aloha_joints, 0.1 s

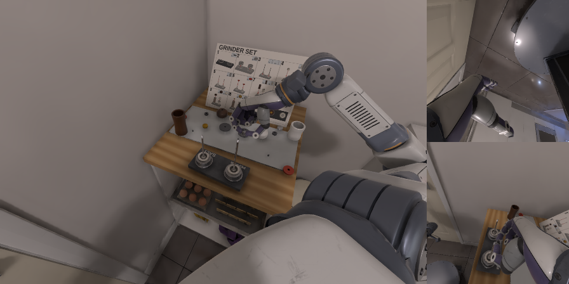R joints -32 64 58 135 102 -80 22, 337 -316 1075, -12 41 -91, 97 26 -1, 1, tips 18 34 106, 19 57 108, 6 43 68, -9 41 60, -21 40 55. L joints 20 33 -83 81 58 -92 70, 118 216 583, -98 3 -21, -19 -46 87, 96, tips 15 12 123, 21 -106 124, 4 -106 125, -13 -107 122, -28 -104 102. Torso joints 701. Base. Head -37 47. Camera 115 -48 1412, 54 -41 -73, -60 -80 0
[0.342, 0.583, -1.442, 1.408, 1.012, -1.607, 1.222, 1.00, 0.015, 0.012, 0.123, 0.021, -0.106, 0.124, 0.004, -0.106, 0.125, -0.013, -0.107, 0.122, -0.028, -0.104, 0.102, -0.560, 1.110, 1.009, 2.365, 1.782, -1.393, 0.385, 0.01, 0.018, 0.034, 0.106, 0.019, 0.057, 0.108, 0.006, 0.043, 0.068, -0.009, 0.041, 0.060, -0.021, 0.040, 0.055, 0.701, 0.000, 0.000, 0.000, -0.645, 0.820]

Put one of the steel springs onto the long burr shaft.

[0.342, 0.584, -1.442, 1.409, 1.012, -1.607, 1.223, 1.00, 0.015, 0.012, 0.123, 0.021, -0.106, 0.124, 0.004, -0.106, 0.125, -0.013, -0.107, 0.122, -0.028, -0.104, 0.102, -0.562, 1.129, 0.953, 2.372, 1.751, -1.335, 0.398, 0.00, 0.018, 0.036, 0.105, 0.019, 0.054, 0.106, 0.006, 0.043, 0.069, -0.010, 0.041, 0.060, -0.021, 0.040, 0.056, 0.701, 0.000, 0.000, 0.000, -0.645, 0.820]
